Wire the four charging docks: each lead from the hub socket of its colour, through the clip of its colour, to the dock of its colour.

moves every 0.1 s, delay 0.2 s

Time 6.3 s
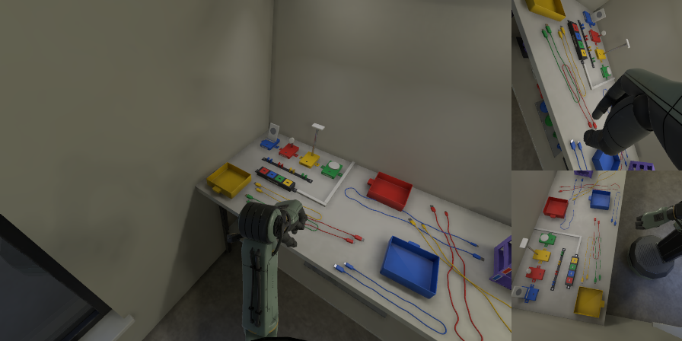C542 R528653348542591493517500599011t520535649i521577650m508552590r487548580e505668271 E515543

R499500500 B500500566
B500500567
R500500500 B500500568
B500500568
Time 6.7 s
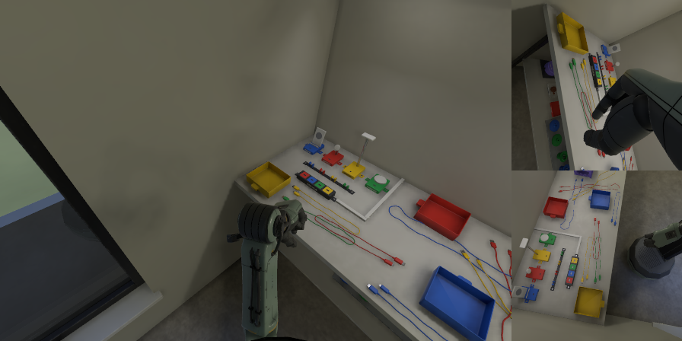C542 R528653348542591493517500599011t520535649i521577650m508552590r487548580e505668271 E515543

B500500568
B500500568
B500500567
B500500565
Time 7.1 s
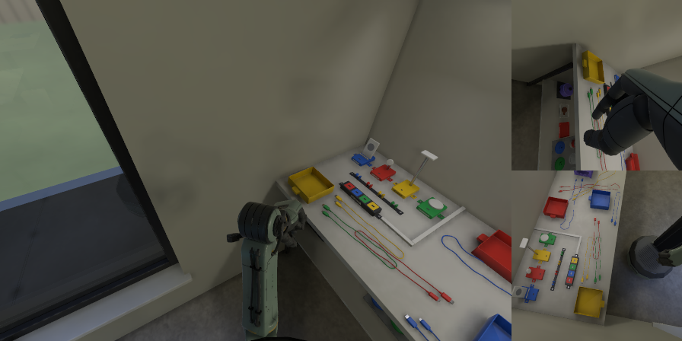C542 R528653348542591493517500599011t520535649i521577650m508552590r487548580e505668271 E515543

B500500563
B500500561
B500500559
B500500555
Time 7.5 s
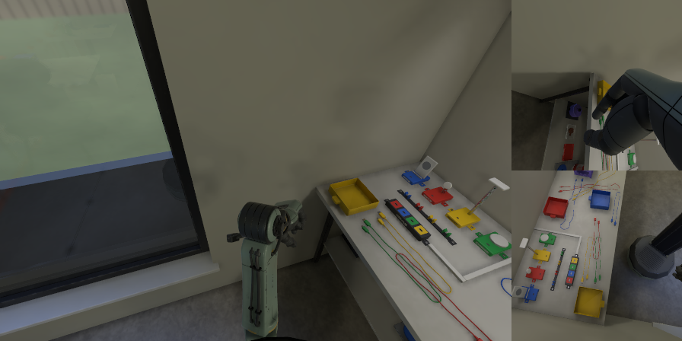C542 R528653348542591493517500599011t520535649i521577650m508552590r487548580e505668271 E515543

B500500552
B500500548
B500500544
R501500500 B500500539
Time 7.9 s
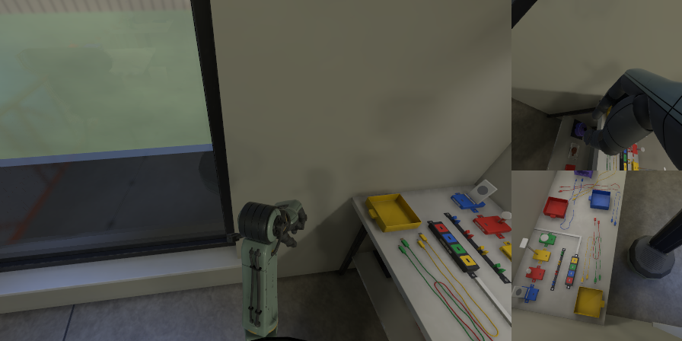C542 R528653348542591493517500599011t520535649i521577650m508552590r487548580e505668271 E515543

B500500535
B500500531
B500500526
B500500520
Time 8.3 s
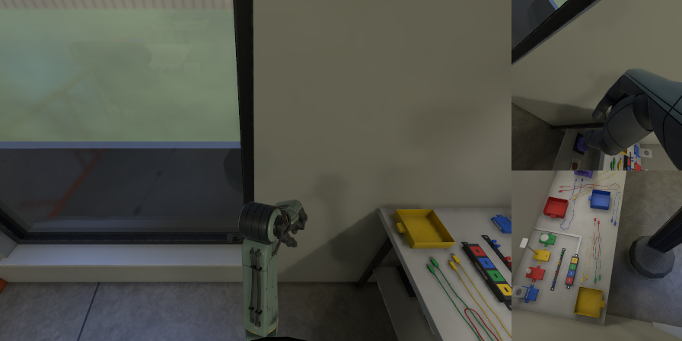C542 R529653348542591493517500599011t520535649i521577650m508552590r487548580e505668271 E515543

B500500514
R501500500 B500500509
hold
B503500498
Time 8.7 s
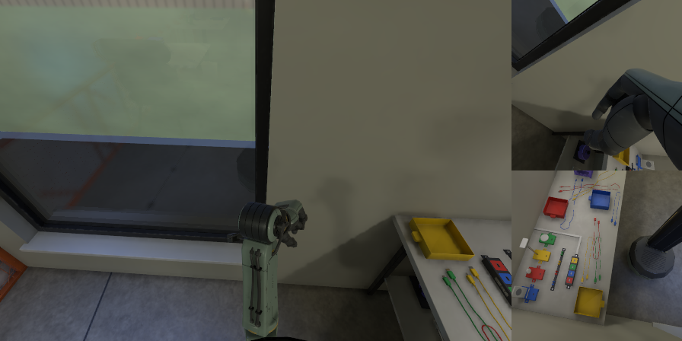C542 R529653348542591493517500599011t520535649i521577650m508552590r487548580e505668271 E515543

B508500491
B514500483
B521500475
R502501501 B527499468
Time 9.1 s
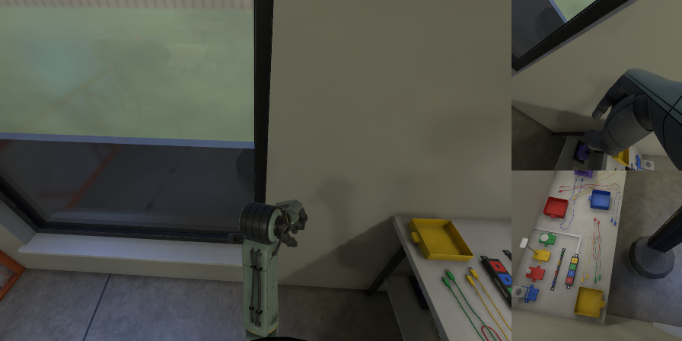C542 R529653348542591493517500599011t520535649i521577650m508552590r487548580e505668271 E515543

B532499461
B537498457
B542498451
B546498447
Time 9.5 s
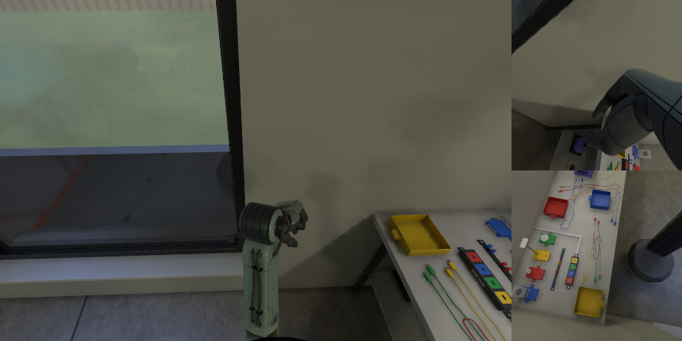C542 R529653348542591493517500599011t520535649i521577650m508552590r487548580e505668271 E515543

B550497443
B553497439
B555497438
B555497437
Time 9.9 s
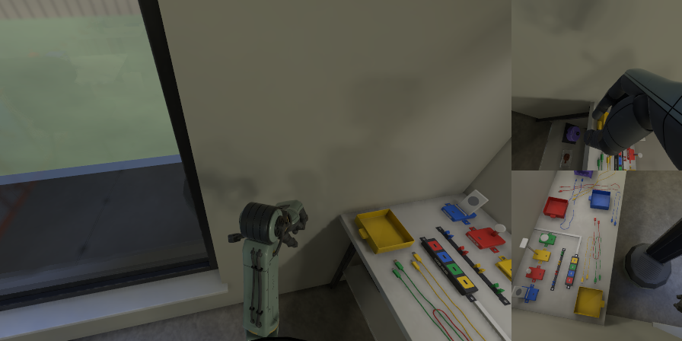C542 R529653348542591493517500599011t520535649i521577650m508552590r487548580e506668271 E515543

B556496435
B556496435
B555496438
B553497440
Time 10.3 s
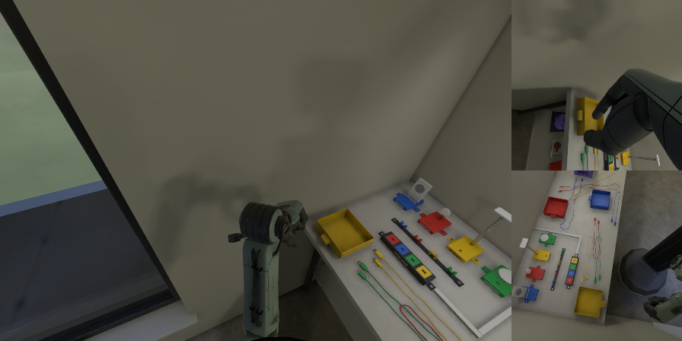C542 R529653348541591493517500599011t520535649i521577650m508552590r487548580e505668270 E515543

B550497443
B547497445
B544497450
B540498456
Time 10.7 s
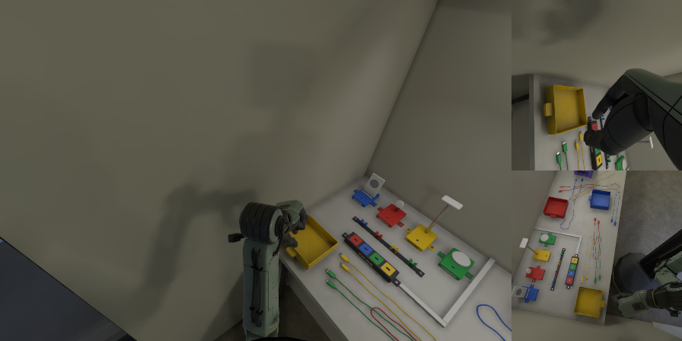C542 R529654348541591492517500599011t520535649i521577650m508552590r487548580e505668270 E515543

B535498462
B529498467
B523499474
B516499482
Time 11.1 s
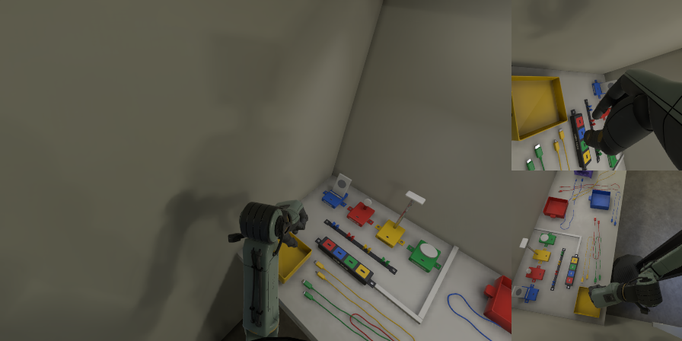C542 R529654347541591492517501599011t520535649i521577650m508552590r487548580e505668270 E515543

R499499499 B510499487
R498499499 B505499493
B501499491
B499499479
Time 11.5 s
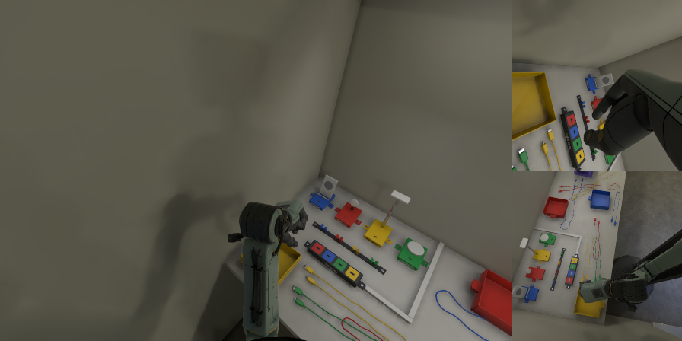C542 R529654348541591492517500599011t520535649i521577650m508552590r487548580e505668270 E515543

R501500499 B499499463
B500499453
R502500500 B500499448
B500499448
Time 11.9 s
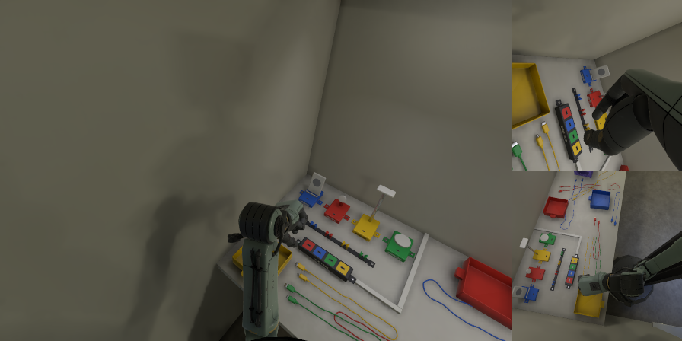C542 R529653348542591493517500599011t520535649i521577650m508552590r487548580e505668271 E515543

B500499451
B500499459
B500499471
B499499485
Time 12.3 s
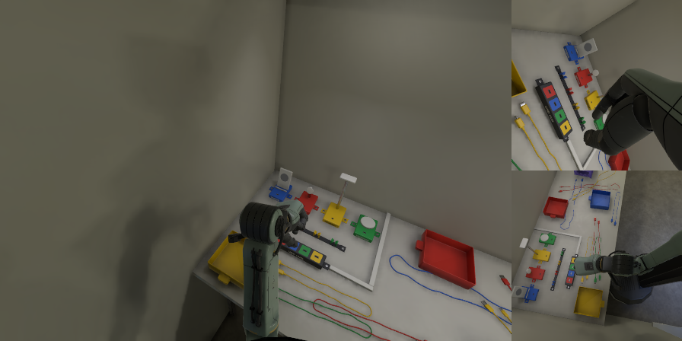C542 R529653348541591493517500599011t520535649i521577650m508552590r487548580e505668271 E515543

R498500501
hold
hold
hold
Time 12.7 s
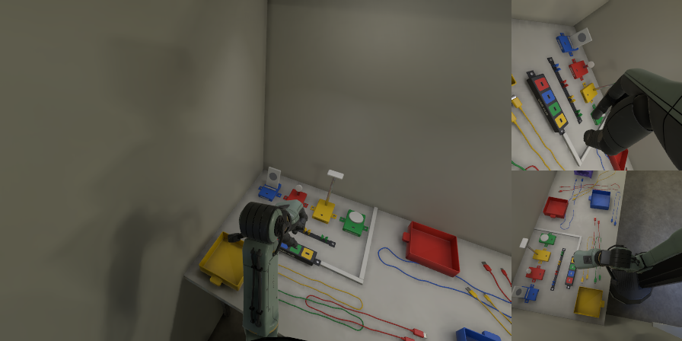C542 R529653348541591493517500599011t520535649i521577650m508552590r487548580e505668271 E515543

B500500500
R500502500
R500507500e500508500
R500515500e500516501
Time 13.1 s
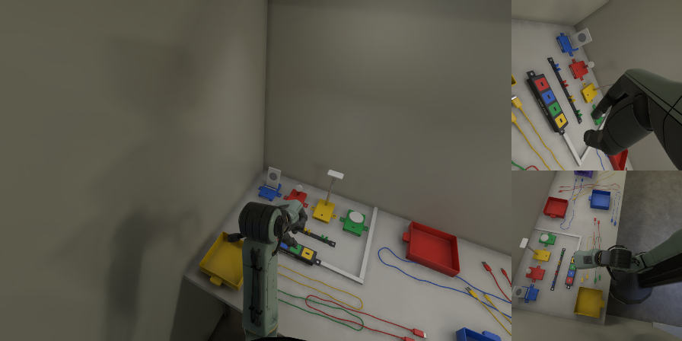C542 R529654348541591493517500599011t520535649i521577650m508552590r487548580e505668270 E515543

R500521500e500521499
R500526500e500522495
R500525500e500522496
R500521499e500521499
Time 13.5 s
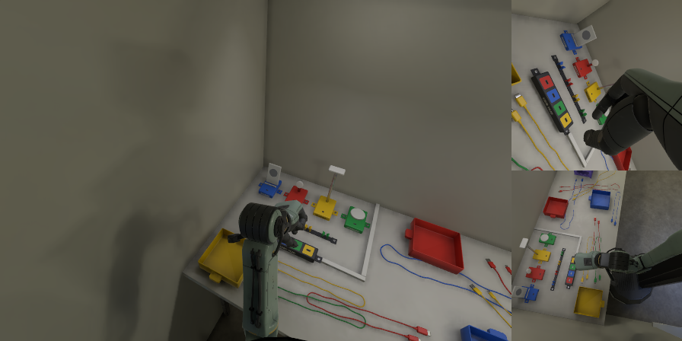C542 R529655348541591493517500599011t520535649i521577650m508552590r487548580e505669269 E515543

R500520500e500520500
R500519500e500520501
R500519500e500520501
R500520500e500520500
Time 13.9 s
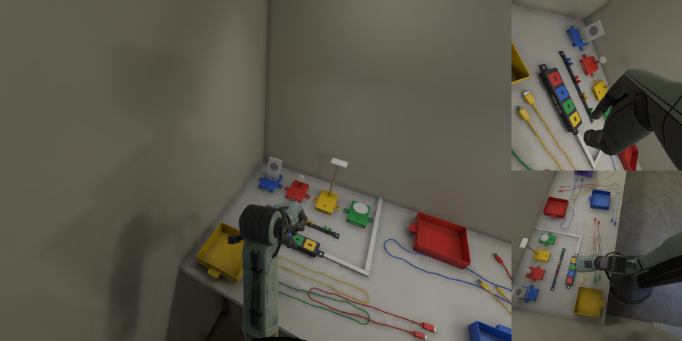C542 R529655348541591493517500599011t520535649i521577650m508552590r487548580e505669269 E515543

R500520500e500520500
R500517500e500519503
R500512500e500517507
hold
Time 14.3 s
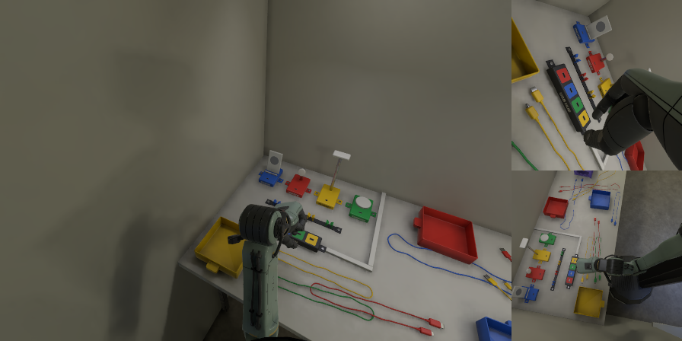C542 R529655348541591493517500599011t520535649i521577650m508552590r487548580e505669269 E515543

hold
hold
hold
hold
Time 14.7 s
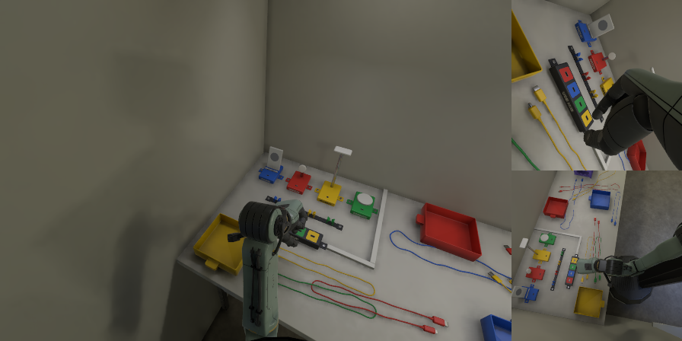C542 R529653348541591493517500599011t520535649i521577650m508552590r487548580e505668271 E515543

E498501
E481505
E452513
E421522
E401528
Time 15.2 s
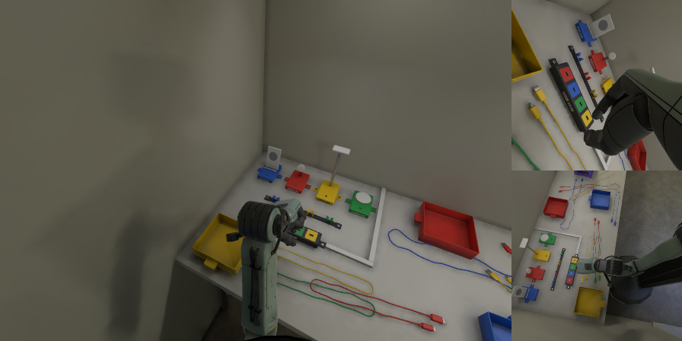C543 R524653349542591494513500599011t520535649i521577650m508552590r487548580e503668271 E513543

E400528
E420522
hold
hold
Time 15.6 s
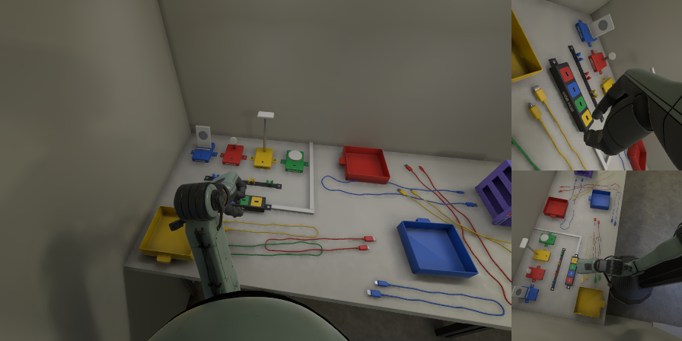C550 R476651349541591511473500596011t520535649i521577650m508552590r487548580e488666269 E490550

hold
hold
hold
hold
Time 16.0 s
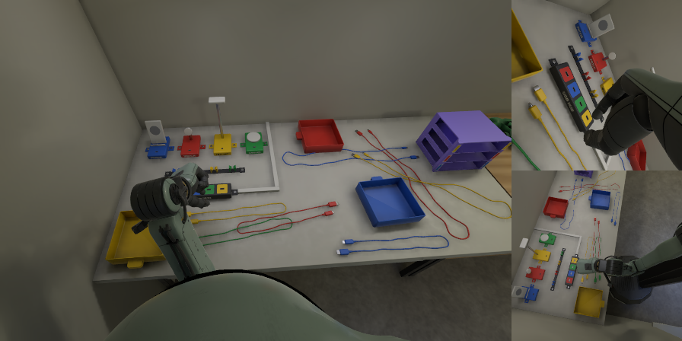C551 R463651345539591516462500592011t520535649i521577650m508552590r487548580e484666267 E483551

hold
R494508497500502501500
R486517493500504503500
R478526489500505504500
R475531487501507505500
R478528489501506505500
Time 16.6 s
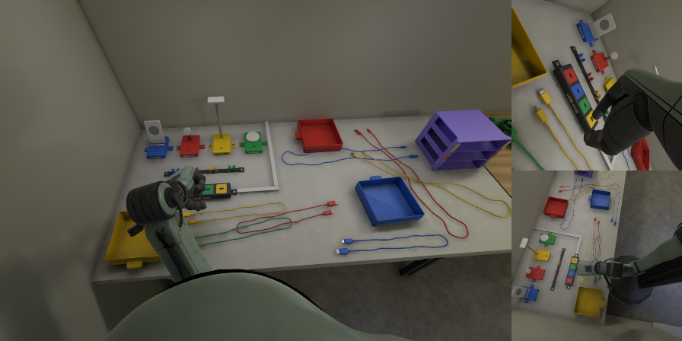C551 R458656343537592514466499594011t520535649i521577650m508552590r487548580e485667262 E483551

R484520492500504504500
R492510496
hold
R500500500
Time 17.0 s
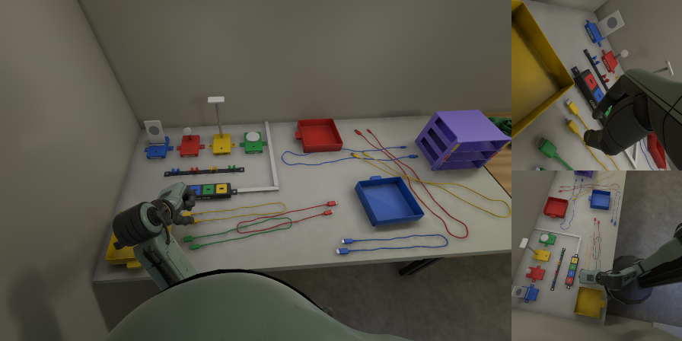C551 R449667339533594512473497596011t520535649i521577650m508552590r487548580e488668256 E483551

hold
R500500500501500500500
R500502500501501497500
R499505499502503493500
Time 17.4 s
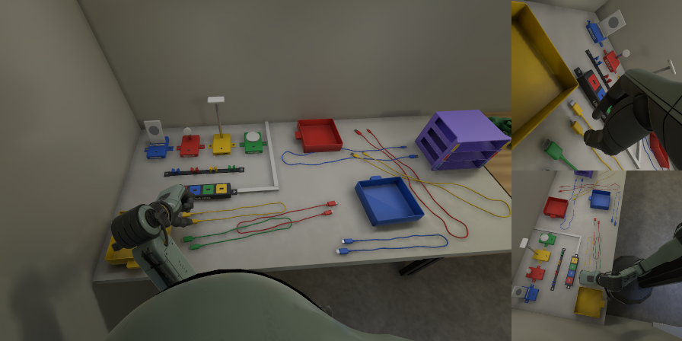C551 R449667339532594512473496596011t520535649i521577650m508552590r487548580e488668256 E483551

R499507499503504488500
R499509499503504485500
R499510499504505484500
R499510499504505484500
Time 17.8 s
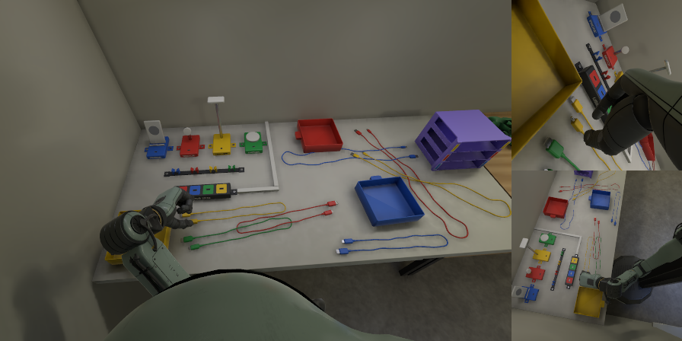C551 R450670338548587514478497598011t520535649i521577650m508552590r487548580e486668256 E483551

R499510499504504484500
R499510499503504486500
R499513499502503490500
R500515500501501495500
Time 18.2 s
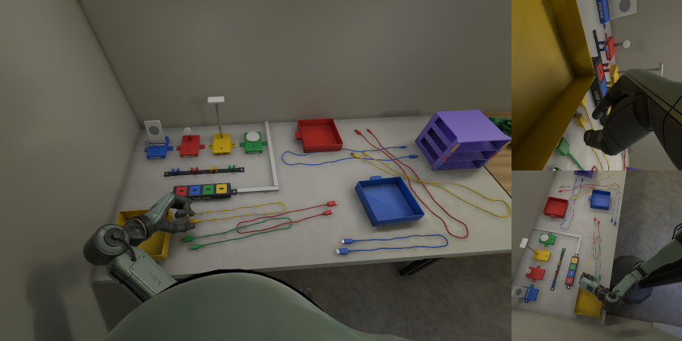C551 R450673338568572514484495599011t520535649i521577650m508552590r487548580e483667256 E483551

R501512500
R501508500500500500500
R500505500
Rt501499500
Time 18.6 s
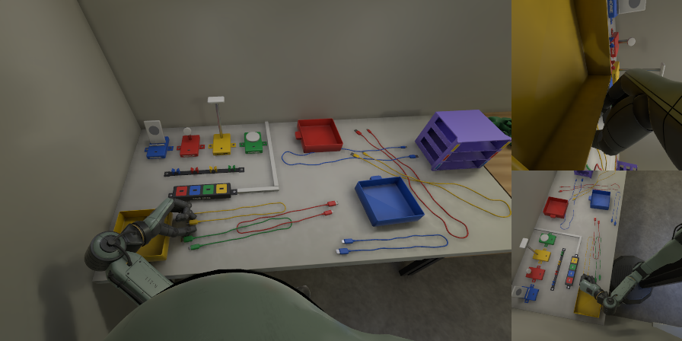C551 R450678338572568514485495599011t519535648i521578650m508552590r487548580e483668255 E483551

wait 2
Rt502503500i500498500
Rt502504500i500496500
hold
Rt502504500i500496500
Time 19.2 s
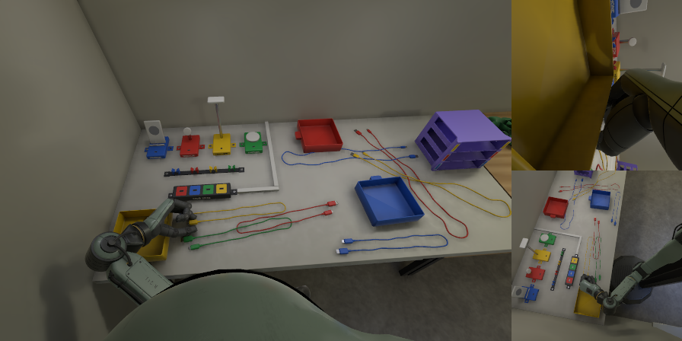C551 R450679338572568514485495599010t517535648i521577650m508552590r487548580e483668255 E483551

Rt502504500i501495500
Ri501495500
Rt502504501i501494500
Ri501493499
